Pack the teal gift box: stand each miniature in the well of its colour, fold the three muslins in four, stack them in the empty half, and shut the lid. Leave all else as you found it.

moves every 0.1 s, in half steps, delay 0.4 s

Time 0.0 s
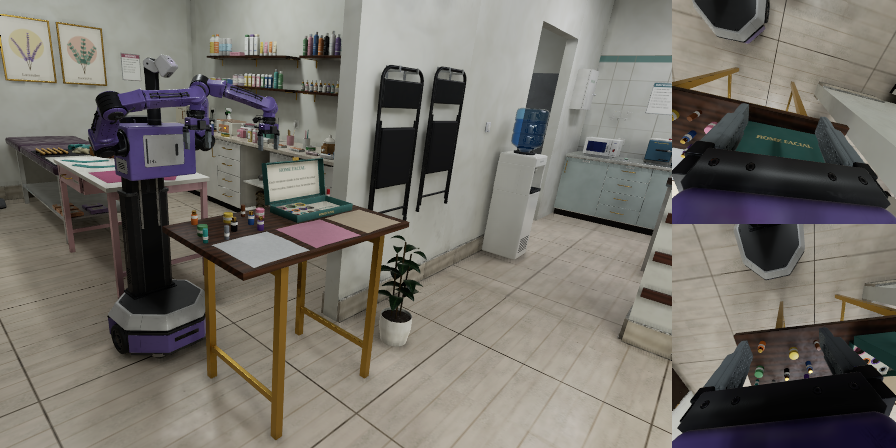C518 R355570707500600500564500577094e291527653 L421578784500600500564500577094e342505764

hold
R500496500 L500494500
R500484500e500484500 L500482500e500484500
R500466500e500466500 L500466500e500466500
R500446500e499448502 L500448500e500450500
R499434502e498440504 L498434499e496444503
R499436502e498442504 L498436499e496444503
R500442500e499444502 L500442500e499446502
R500446500e500446500 L500446500e500446500
R501446498e501446498 L500448500e501446498
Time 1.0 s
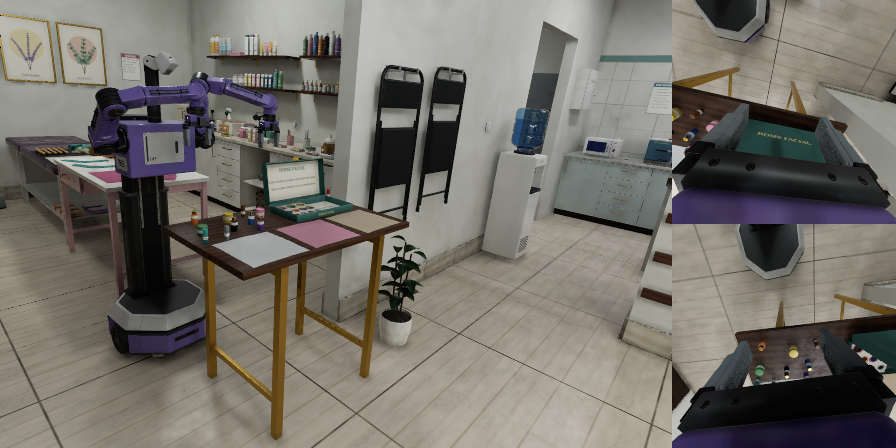C518 R355566707500600500564500577094e291523654 L422573784500600500564500577094e341501764

R500446500e501446498 L500446500e500444500
R498448499e501446498 L499448502e501444498
R497456501e502450496 L500456500e504446497
R500472500e502464496 L500472500e504462497
R500488500
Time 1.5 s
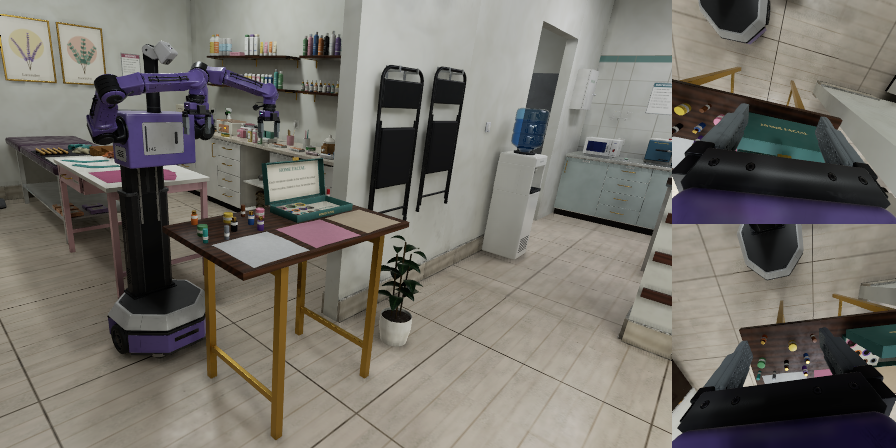C518 R355553707500600500564500577094e291511654 L421561784500600500564500577094e341490765

hold
hold
hold
hold
hold
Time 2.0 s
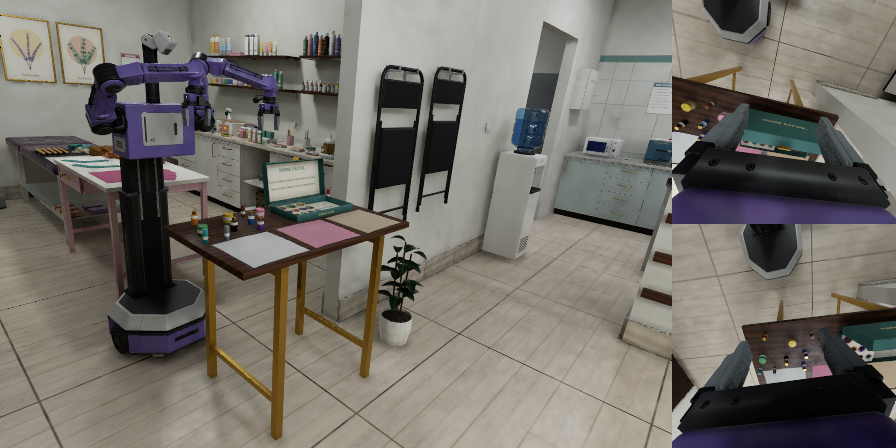C518 R355546707500600500564500577094e291502653 L421553784500600500564500577094e342480764

Le497490523
Le494484540
hold
hold
hold
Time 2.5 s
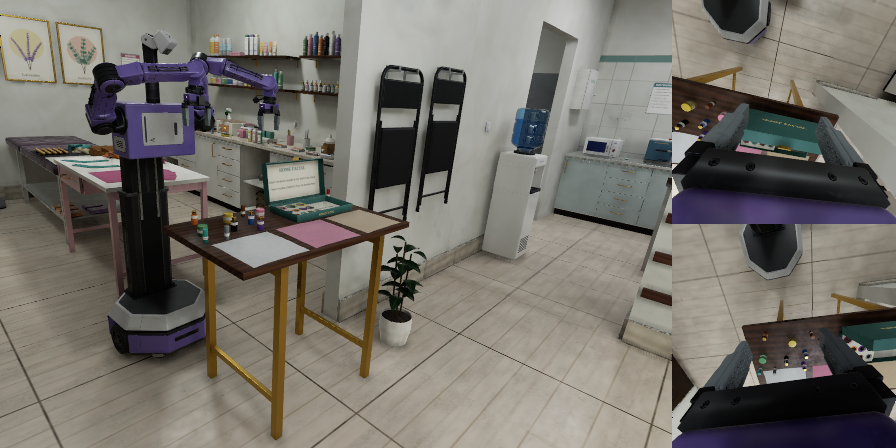C518 R355546707500600500564500577094e291502653 L421553784500600500564500577094e342480764

hold
hold
B500500498
B500500493
B500500484
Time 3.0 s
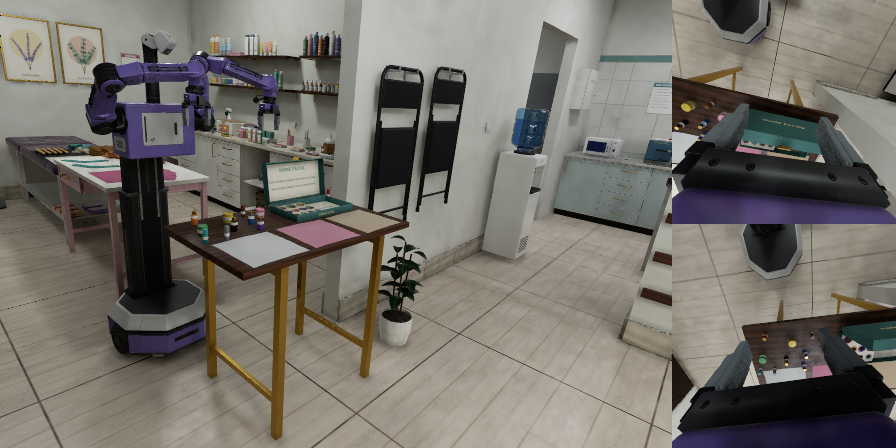C518 R355545707500600500564500577094e291502653 L421553784500600500564500577094e341478769

B500500475
B500500466
B500500458
L499500497 B500500451
R498500499 L499500497 B500500444
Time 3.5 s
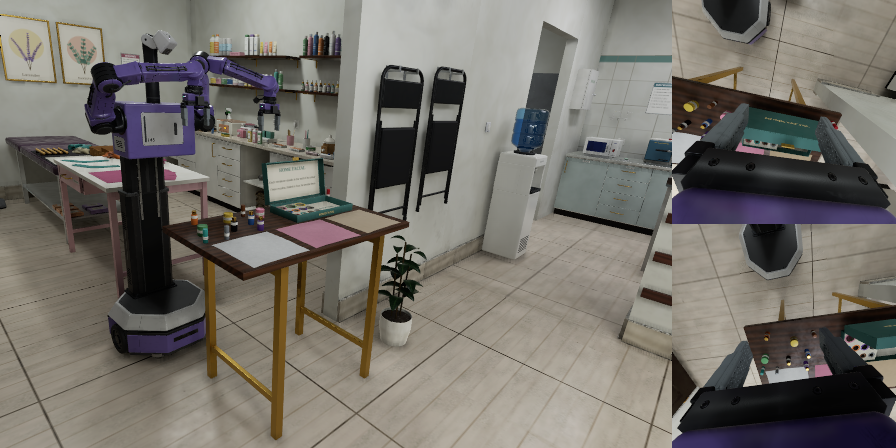C518 R354545705500600500566500575094e289502653 L422553780500600500566500575094e341478768

B500500438
B500500432
B500500427
R496498498 L498498499 B500500422
L498498499 B500500419
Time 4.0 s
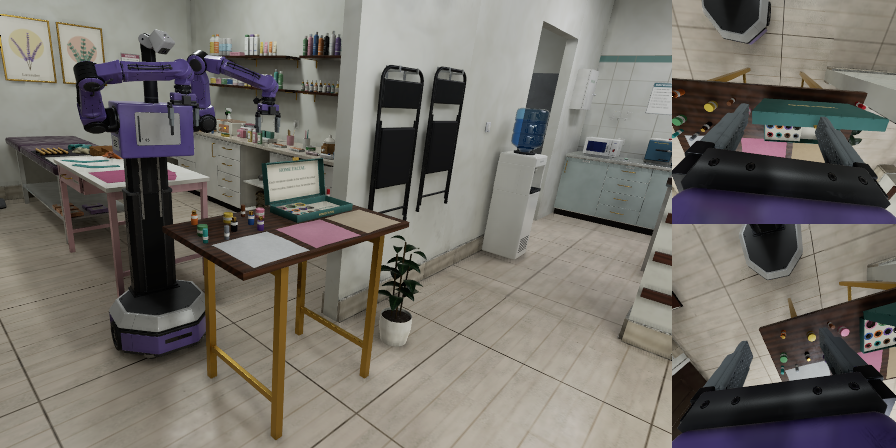C518 R344546693500600500578500563094e273502653 L424553755500600500578500563094e342478759

B500500416
B500500414
B500500413
R500500500 B500500413
B500500414
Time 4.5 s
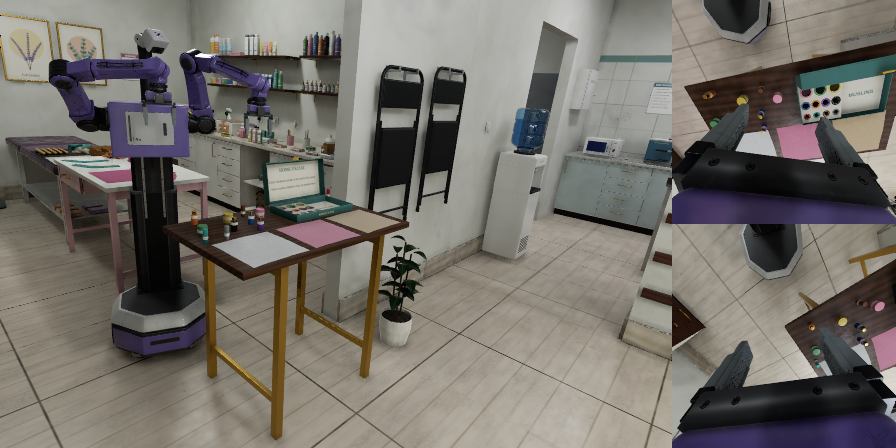C518 R324545678500600500592500539094e245502659 L418553716500600500592500539094e341478742

B500500416
B500500418
B500500422
B500500426
B500500431
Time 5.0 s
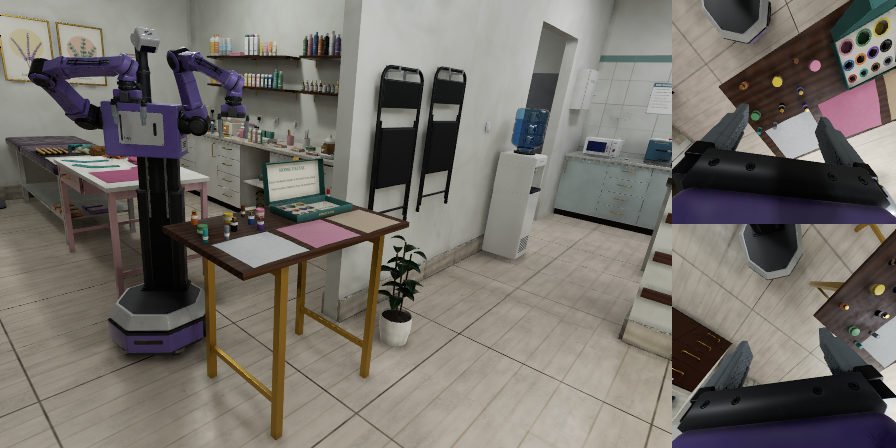C518 R297545669500600500600500509094e217502675 L399553676500600500600500509094e333478724

B500500436
B500500443
B500500450
L502500501 B500500458
B500500465
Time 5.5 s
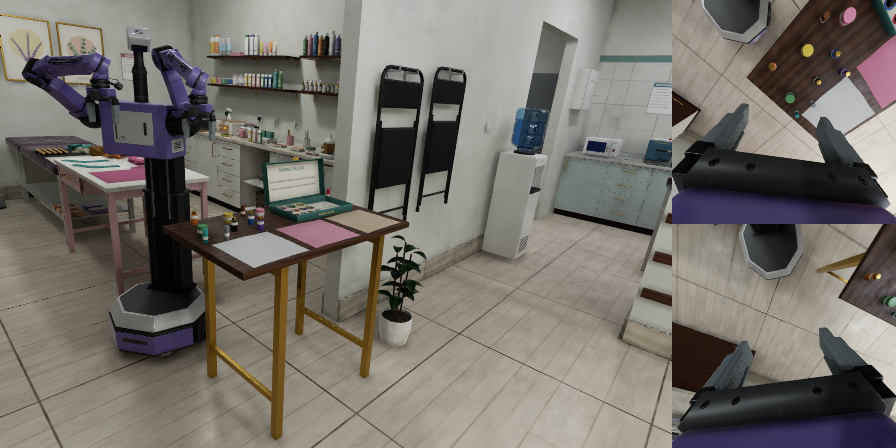C518 R273545667500600500598500482094e197502695 L373553647500600500598500482094e322478711

L504500502 B500500474
R503500499 B500500482
L504500502 B500500491
R504500500 B503500497
B512500500
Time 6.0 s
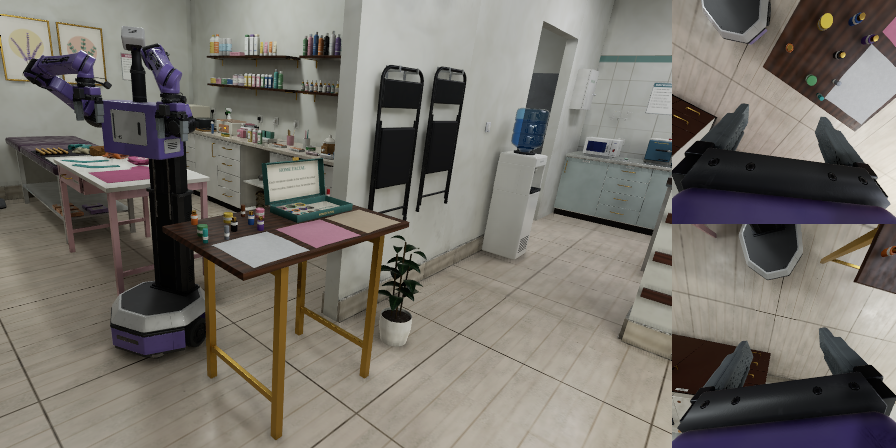C518 R259545670500600500594500466094e187502711 L354553634500600500594500466094e314478705

B524500501
B537500501
B547500500
B556500500
B562500500
